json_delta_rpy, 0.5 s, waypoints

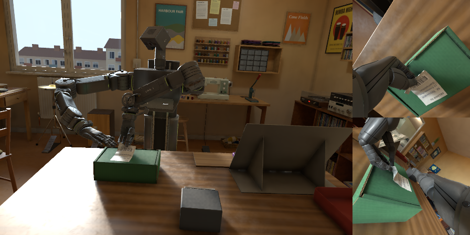R 556 -138 95, 16 38 -91, 35 84 41, 22, tips 47 87 63, 22 117 86, 3 127 89, -14 121 82, -34 104 71. L 488 -53 105, 83 2 -55, 55 7 83, 0, tips 13 -35 105, 17 -43 106, 3 -45 105, -11 -39 102, -23 -40 91. Base. Camera 1441 236 494, -96 -8 -25, -10 99 6

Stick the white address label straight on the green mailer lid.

{"right": {"position": {"x": 0.5, "y": 0.4, "z": -0.1}, "rotation": {"roll": 0.1, "pitch": 0.3, "yaw": 0.0}, "grip": 0.29, "thumb": {"thumb_x": 1.2, "thumb_y": -0.6, "thumb_z": 0.6}, "index": {"index_x": 0.1, "index_y": 3.5, "index_z": -4.6}, "middle": {"middle_x": 0.0, "middle_y": 3.1, "middle_z": -4.5}, "ring": {"ring_x": 0.0, "ring_y": 0.1, "ring_z": -0.2}, "little": {"little_x": 0.0, "little_y": -0.1, "little_z": -0.7}}, "left": {"position": {"x": 0.2, "y": -2.0, "z": 0.0}, "rotation": {"roll": 0.0, "pitch": 0.1, "yaw": 2.0}, "thumb": {"thumb_x": 1.8, "thumb_y": -10.0, "thumb_z": -3.7}, "index": {"index_x": -0.3, "index_y": 4.5, "index_z": -2.2}, "middle": {"middle_x": 0.6, "middle_y": 2.2, "middle_z": -1.0}, "ring": {"ring_x": 0.1, "ring_y": -0.3, "ring_z": -0.1}, "little": {"little_x": 0.6, "little_y": -1.0, "little_z": 0.8}}, "base": {"forward": 0.0, "left": -0.3, "turn_left": 0.0}}
